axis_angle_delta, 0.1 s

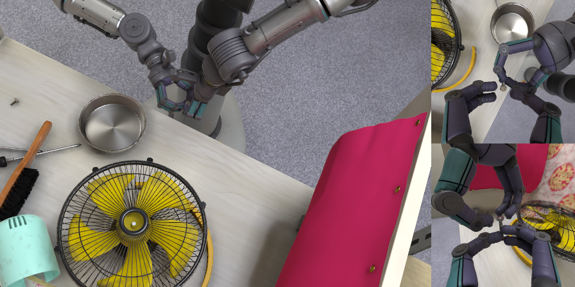R 351 32 174, 59 79 -18, 81 -55 22, 0, tips 0 -7 84, 8 4 85, -8 5 85. L 346 38 187, 7 -28 -96, -96 -27 1, 14, tips 0 13 84, 8 -12 84, -8 -12 84. Camera 778 126 913, -46 -2 -89, -33 93 15

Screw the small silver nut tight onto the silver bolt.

right position: 0.0 0.0 0.0; thumb: 0.0 1.2 -0.9; index: 0.0 -0.8 -0.4; middle: 0.0 -1.3 -1.2
left position: -0.2 0.0 0.1; rotation: -0.08 0.29 0.95 26.2; gripper: 1.4; thumb: 0.0 0.0 0.0; index: 0.0 0.0 0.0; middle: 0.0 0.0 0.0
